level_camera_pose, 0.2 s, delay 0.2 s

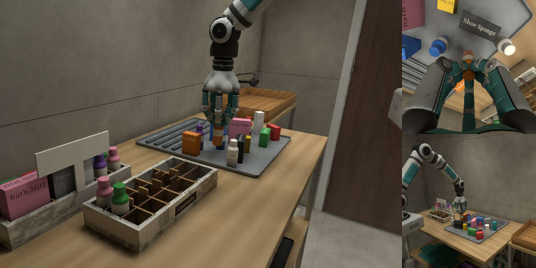R 65 231 812, 0 100 0, -72 0 -70, 15, tips 0 -16 146, 15 -5 147, 9 12 146, -9 12 147, -15 -5 146. Base. Camera 354, 1 32 95, 100 -5 0
R516558453500600500428500430015t500500500i500500500m500500500r500500500l500500500 B500500500

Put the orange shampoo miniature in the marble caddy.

R510555437500600500428500430000t500516491i477508485m488483487r513481485l521507486
